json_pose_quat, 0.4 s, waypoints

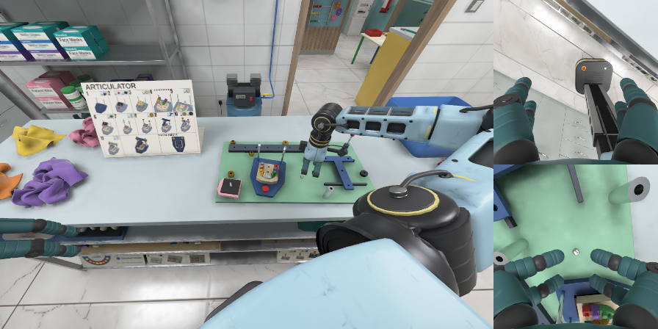R 330 -457 68, -2 -2 -100, -62 79 0, 28, tips 19 -20 110, 19 24 110, -19 24 110, -19 -23 110. L 350 216 275, 0 0 -100, 0 -100 0, 112, tips 19 66 131, 19 -66 131, -19 -66 131, -19 66 131. Base. Head -33 50. Camera 117 -43 574, 54 -35 -76, -55 -84 0
{"right": {"position": [0.330, -0.457, 0.068], "rotation": [0.015, 0.328, -0.945, 0.006], "gripper": 0.028, "thumb": [0.019, -0.020, 0.110], "index": [0.019, 0.024, 0.110], "middle": [-0.019, 0.024, 0.110], "ring": [-0.019, -0.023, 0.110]}, "left": {"position": [0.350, 0.216, 0.275], "rotation": [0.000, 1.000, 0.000, -0.001], "gripper": 0.112, "thumb": [0.019, 0.066, 0.131], "index": [0.019, -0.066, 0.131], "middle": [-0.019, -0.066, 0.131], "ring": [-0.019, 0.066, 0.131]}, "base": [0.000, 0.000, 0.000], "head": [-0.580, 0.868]}

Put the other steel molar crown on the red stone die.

{"right": {"position": [0.334, -0.448, 0.062], "rotation": [-0.024, 0.423, -0.906, -0.011], "gripper": 0.020, "thumb": [0.019, -0.016, 0.108], "index": [0.019, 0.018, 0.108], "middle": [-0.019, 0.018, 0.108], "ring": [-0.019, -0.017, 0.108]}}
